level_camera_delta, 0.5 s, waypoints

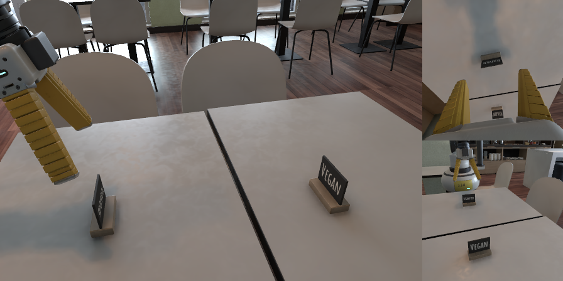R -201 252 366, 29 96 5, -20 0 98, 111. Camera 1149, -1 55 84, 100 2 0

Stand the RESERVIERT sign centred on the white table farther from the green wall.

done
